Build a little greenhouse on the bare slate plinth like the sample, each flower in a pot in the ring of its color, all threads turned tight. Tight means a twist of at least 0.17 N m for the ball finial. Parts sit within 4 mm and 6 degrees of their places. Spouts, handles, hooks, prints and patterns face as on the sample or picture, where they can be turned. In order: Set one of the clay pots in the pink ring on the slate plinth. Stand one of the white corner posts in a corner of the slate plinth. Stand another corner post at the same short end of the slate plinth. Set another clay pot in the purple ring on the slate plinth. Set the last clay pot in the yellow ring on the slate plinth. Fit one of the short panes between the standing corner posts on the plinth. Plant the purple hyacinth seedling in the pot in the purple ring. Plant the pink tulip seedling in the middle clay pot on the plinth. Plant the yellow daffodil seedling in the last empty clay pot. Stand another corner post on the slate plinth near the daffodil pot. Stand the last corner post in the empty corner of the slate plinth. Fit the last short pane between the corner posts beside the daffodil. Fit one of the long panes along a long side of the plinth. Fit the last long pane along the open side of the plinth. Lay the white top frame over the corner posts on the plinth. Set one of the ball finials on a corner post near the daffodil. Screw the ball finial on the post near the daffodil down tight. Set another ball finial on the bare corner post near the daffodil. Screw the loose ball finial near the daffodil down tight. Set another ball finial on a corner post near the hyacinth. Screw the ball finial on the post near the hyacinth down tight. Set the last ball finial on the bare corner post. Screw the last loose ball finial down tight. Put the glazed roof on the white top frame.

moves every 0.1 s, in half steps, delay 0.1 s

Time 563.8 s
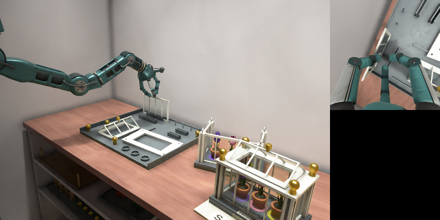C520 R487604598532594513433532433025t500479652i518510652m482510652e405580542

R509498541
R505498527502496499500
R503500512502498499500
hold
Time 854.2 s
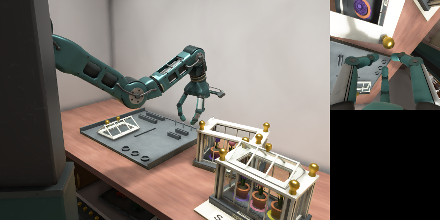C520 R526599491480596479432471433034t500475652i522513653m478513652e473564460

Re503506501
hold
hold
hold
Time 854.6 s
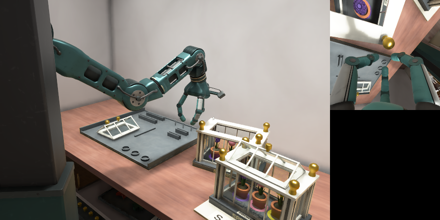C520 R526599491480596479432471433034t500475652i522513653m478513652e474566460

hold
R491502508502496499500
R478504518502494499500
R459508532502488496500
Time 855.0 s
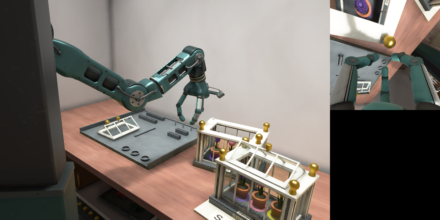C520 R525599492481596479433472431034t500475652i522513653m478513652e474566460

R444512546504482495500
R428516558504478495500
R420516565505476497500
R417518567507474496500
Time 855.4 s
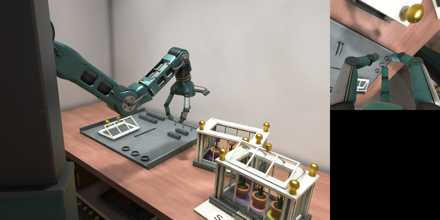C520 R513602502487597480442476423034t500475652i522513653m478513652e466572463

R417518567506474494500
R417518567506474494500
R417518567506476494500
R415518568507474496500
